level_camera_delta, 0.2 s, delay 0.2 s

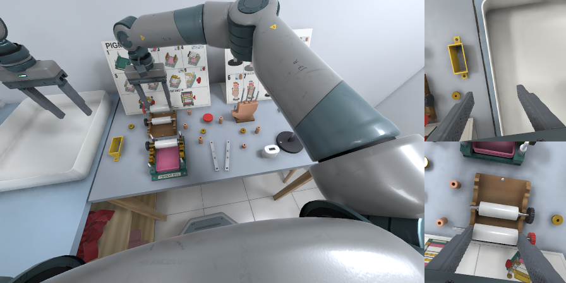R -233 416 488, 0 100 0, -99 0 -17, 82. L -488 353 370, 0 100 1, -99 0 -17, 80. Camera 500, 0 82 57, 100 0 0

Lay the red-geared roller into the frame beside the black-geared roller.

R531455401500500500490 L500500500
